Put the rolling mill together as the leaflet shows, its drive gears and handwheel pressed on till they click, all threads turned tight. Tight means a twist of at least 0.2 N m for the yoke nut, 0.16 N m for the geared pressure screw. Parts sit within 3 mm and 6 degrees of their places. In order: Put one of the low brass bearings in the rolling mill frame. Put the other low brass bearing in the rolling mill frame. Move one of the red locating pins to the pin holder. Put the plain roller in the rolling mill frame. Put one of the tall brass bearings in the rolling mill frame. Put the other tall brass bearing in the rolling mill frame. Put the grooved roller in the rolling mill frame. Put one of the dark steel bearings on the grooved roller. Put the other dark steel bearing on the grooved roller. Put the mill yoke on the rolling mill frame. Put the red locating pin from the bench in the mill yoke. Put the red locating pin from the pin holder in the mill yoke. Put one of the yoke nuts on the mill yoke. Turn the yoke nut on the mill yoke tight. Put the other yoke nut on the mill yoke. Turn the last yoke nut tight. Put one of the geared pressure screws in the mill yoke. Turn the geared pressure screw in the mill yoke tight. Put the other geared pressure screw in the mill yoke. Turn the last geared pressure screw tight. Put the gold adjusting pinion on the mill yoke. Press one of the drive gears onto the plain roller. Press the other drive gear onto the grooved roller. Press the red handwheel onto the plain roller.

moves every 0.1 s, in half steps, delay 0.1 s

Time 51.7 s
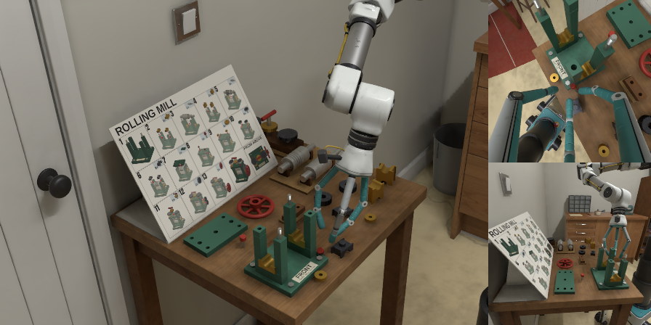C533 R534726526472594481515524596032t500469701i525514700m494503700e575616616

Rt500506500
Rt500507500
Rt500507500
Rt500507500
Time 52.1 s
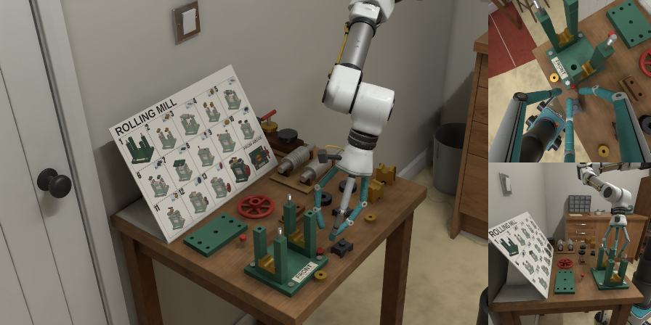C533 R534726526472594481515524596026t500478701i525514700m494503700e575616616

Rt500508499
Rt500508499
Rt500508499
Rt500507499
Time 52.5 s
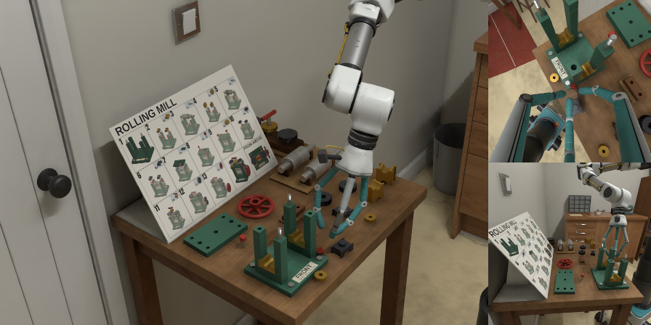C533 R534726526472594481515524596019t500488700i525514700m494503700e575616616

hold
hold
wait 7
R493524491
R485550485502500500500
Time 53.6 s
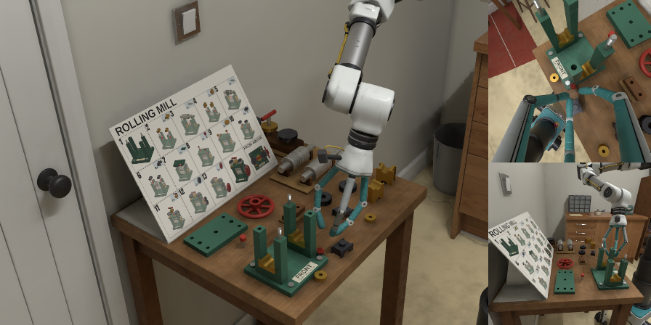C533 R534726526472594481515524596016t500493700i525514700m494503700e575617615

R479566481
R479566481
R483548489
R488530495
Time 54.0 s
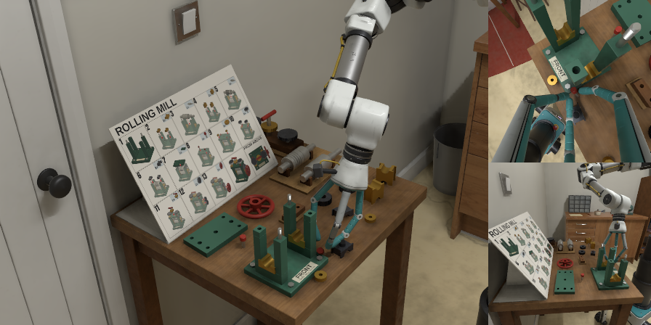C533 R531736523472594481515523596016t500493700i525514700m494503700e572624611

Re496502496
hold
hold
hold
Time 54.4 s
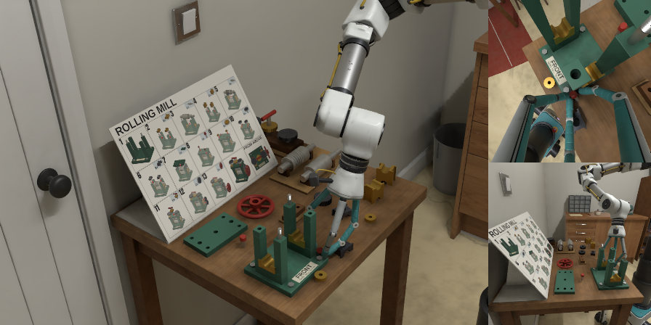C533 R529739524472594481515523596016t500493700i525514700m494503700e571624610

hold
Ri493496502
hold
Ri492495501
Ri490494499
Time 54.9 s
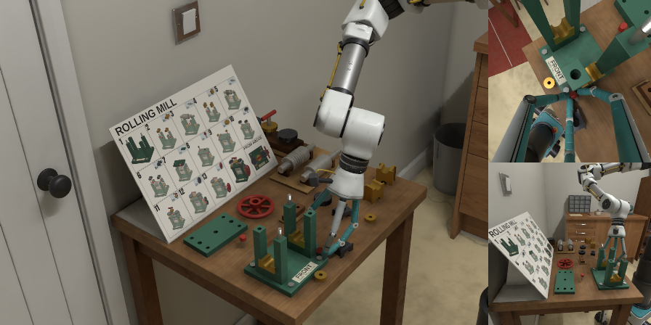C533 R529739524472594481515523596012t500493700i520512701m494503700e571624610

Ri488493497
Rt500502499m501500499
Rt500503498m502501498
Rt500505498m504501498
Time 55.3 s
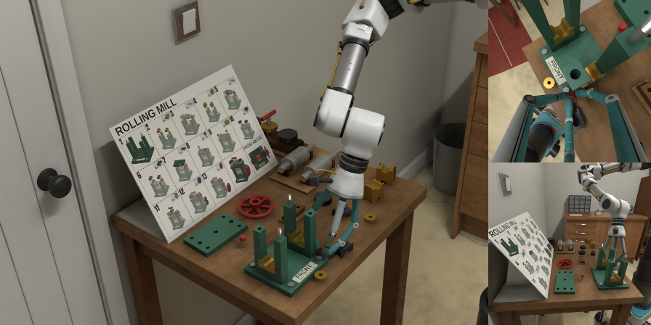C533 R529739524472594481515523596010t500492700i516510702m493503700e571624610

Rt500506498m505501498
Rt500507499m506501499
hold
hold
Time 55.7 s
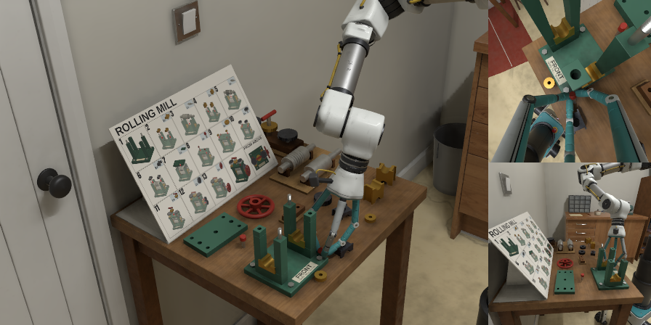C533 R529739524472594481515523596009t500494700i516511702m494505699e571624610

hold
R508478507
R511458521498500504500
R502450564487500519500
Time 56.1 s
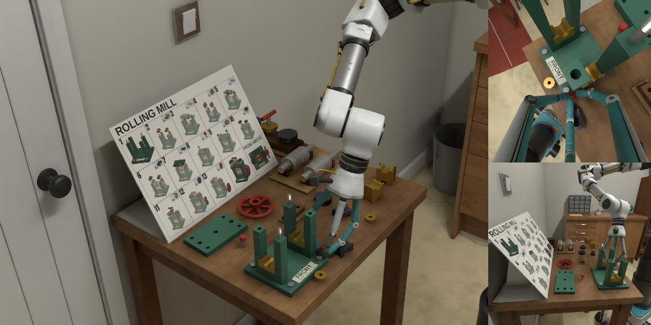C533 R530737524472594481515523596009t500495700i516511702m494505699e572622612

R488458609473500538500
R476474647458500557500
R473486667447500573500
R474494671447498573500
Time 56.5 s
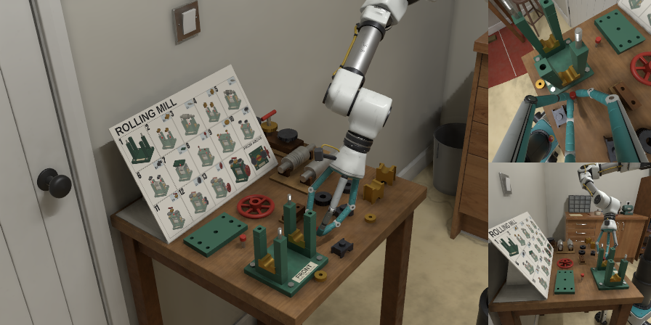C533 R526731539454583468509540591009t500495700i516511702m494505699e599621630

R479500663453498565500
R485506629469498548500e603528517
R490514588482498529500e546520503
R491512547e510510499
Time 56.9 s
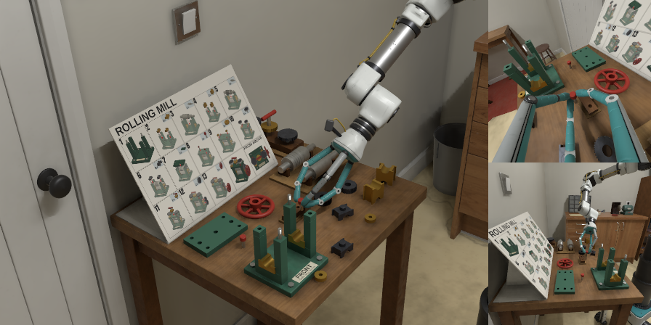C533 R521730562432555451492561579009t500495700i516511702m494505699e620626635

R495510520e498506498
Re496506498
R500504500500502502500
hold
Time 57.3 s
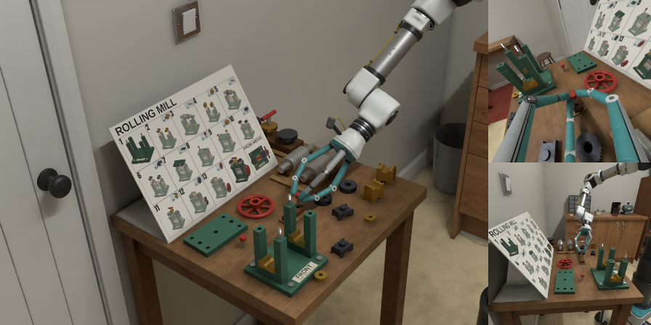C533 R520731566430550450489562578009t500495700i516511702m494505699e620627634

hold
R502498498
hold
hold
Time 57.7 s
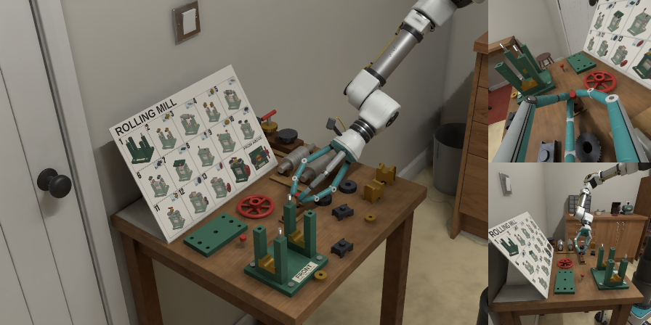C533 R519732566429550450489562578009t500495700i516511702m494505699e621628634

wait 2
R502498498496500496500
R502498498492500493500
R500498498492500493500
Re478488498
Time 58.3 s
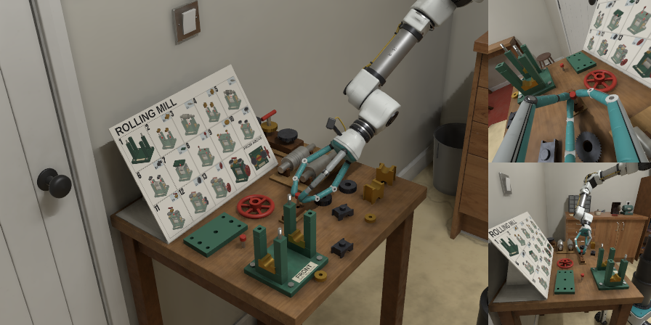C533 R520732566430550449491564576009t500495700i516511702m494505699e619626634

R500500496
hold
R502502496
R502504498
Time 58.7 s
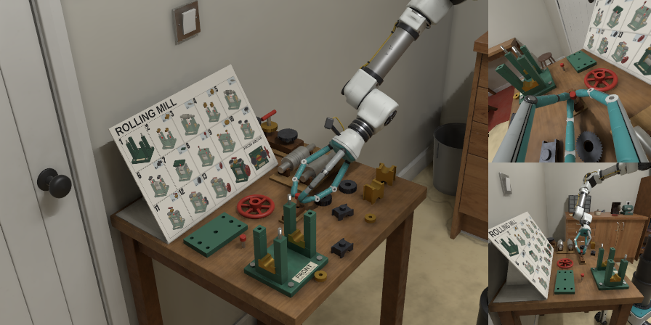C533 R520732566431550448491565575009t500495700i516511702m494505699e617625634

R502508498
R500508498
R500508498
R500508498
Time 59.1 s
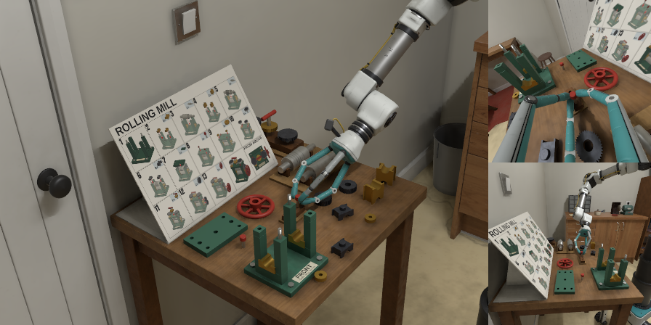C533 R520733566431550448491565575009t500495700i516511702m494505699e617626634

R502508496
R502508496
hold
hold
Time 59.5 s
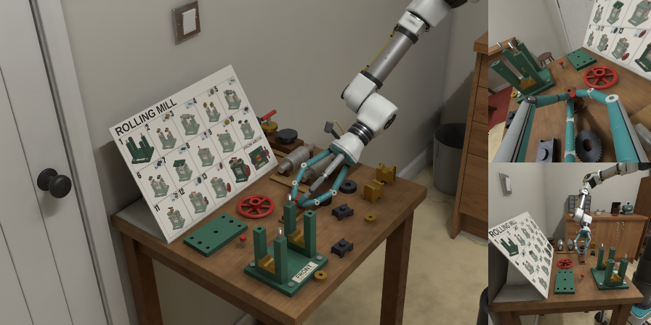C533 R520735566431550448491565575009t500495700i516511702m494505699e616628633

hold
hold
Rt500494500i509505500m497499500
Rt500494499m495498500
Rt500495498m494498500
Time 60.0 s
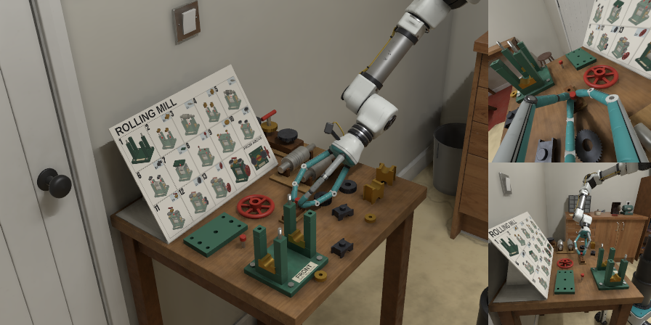C533 R520735566431550448491565575014t500492699i520513702m493504699e616628633

Rt500499500i504502499m499500500
Rt500502501i501499499m502501500
Ri500499498m503501500
Ri499499499
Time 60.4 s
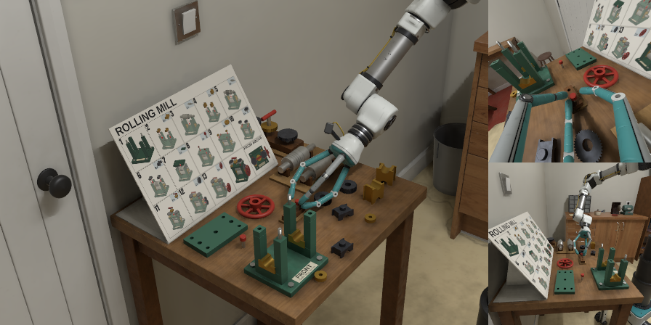C533 R520735566431550448491565575020t500490699i526515701m491504699e616628633

hold
hold
R516484505
R529470514498502498500
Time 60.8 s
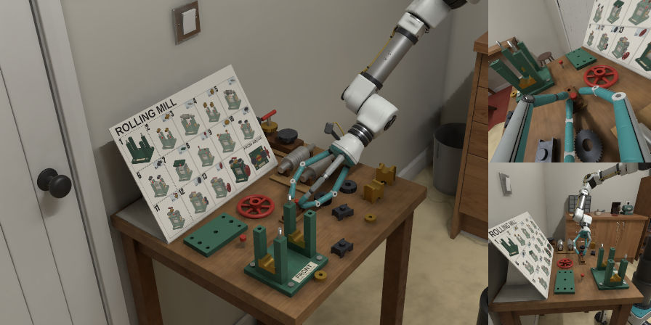C533 R520735566431550448491565575019t500491700i525515700m492504699e617627633

R540462535491516479500
R545462551483534457500
R540468559476556436500
R534474556471574422500
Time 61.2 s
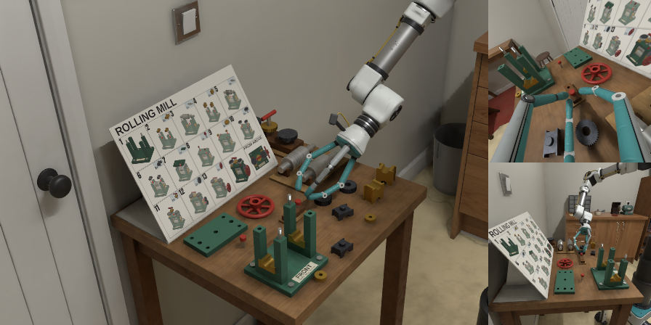C533 R525731572433556452507569572019t500491700i525515700m492504699e620616637

R528478554472588418500
R527480550474598418500
R525484548477606424500
R523484540481610431500e522504503
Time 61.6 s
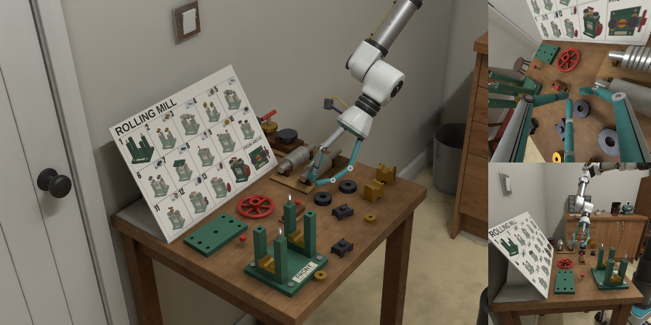C533 R530729583443577471564563543019t500491700i525515700m492504699e617603637

R525486538486614437500e526532504
R527484540490618443500
R527484546497616450500
R525484548503612460500
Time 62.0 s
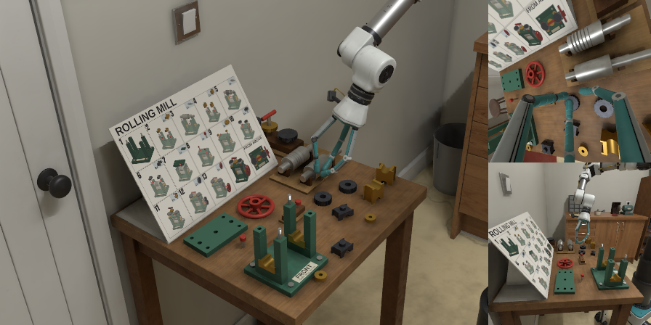C533 R535728591462592494592537488019t500491700i525515700m492504699e618607637

R523486548506596468500
R523488544509578479500
R518490533507552486500
hold
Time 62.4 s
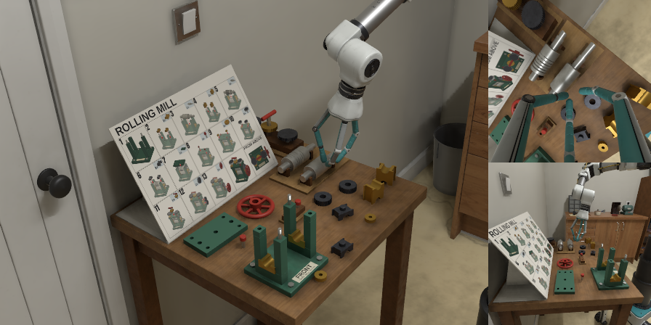C533 R539727600479597511580523444019t500491700i525515700m492504699e614608636

R505496508
R504496502502504498500
hold
hold
